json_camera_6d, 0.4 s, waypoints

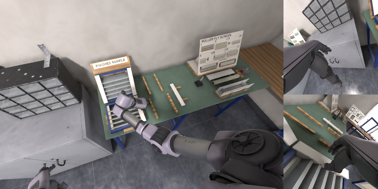R -6 88 908, 2 50 86, 95 -27 13, 37, tips 15 20 124, 23 73 125, 5 73 125, -11 41 66, -27 38 59. L -378 378 555, 0 53 85, 74 57 -35, 96, tips 15 12 123, 26 -105 124, 5 -106 125, -16 -106 122, -40 -102 103. Base. Head -48 58. Camera 887, 0 -53 -85
{"right": {"position": [-0.006, 0.088, 0.908], "rotation": [-0.304, -0.819, 0.486, 0.953, -0.273, 0.135], "gripper": 0.037, "thumb": [0.015, 0.020, 0.124], "index": [0.023, 0.073, 0.125], "middle": [0.005, 0.073, 0.125], "ring": [-0.011, 0.041, 0.066], "little": [-0.027, 0.038, 0.059]}, "left": {"position": [-0.378, 0.378, 0.555], "rotation": [0.669, -0.631, 0.393, 0.743, 0.568, -0.354], "gripper": 0.096, "thumb": [0.015, 0.012, 0.123], "index": [0.026, -0.105, 0.124], "middle": [0.005, -0.106, 0.125], "ring": [-0.016, -0.106, 0.122], "little": [-0.040, -0.102, 0.103]}, "base": [0.000, 0.000, 0.000], "head": [-0.838, 1.013]}

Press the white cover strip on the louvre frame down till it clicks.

{"right": {"position": [0.007, 0.083, 0.918], "rotation": [-0.312, -0.810, 0.496, 0.949, -0.284, 0.134], "gripper": 0.038, "thumb": [0.015, 0.020, 0.124], "index": [0.023, 0.073, 0.125], "middle": [0.005, 0.074, 0.125], "ring": [-0.012, 0.041, 0.066], "little": [-0.027, 0.038, 0.059]}, "left": {"position": [-0.378, 0.378, 0.555], "rotation": [0.669, -0.630, 0.393, 0.743, 0.568, -0.354], "gripper": 0.096, "thumb": [0.015, 0.012, 0.123], "index": [0.026, -0.105, 0.124], "middle": [0.005, -0.106, 0.125], "ring": [-0.016, -0.106, 0.122], "little": [-0.040, -0.102, 0.103]}, "base": [0.000, 0.000, 0.000], "head": [-0.821, 1.015]}
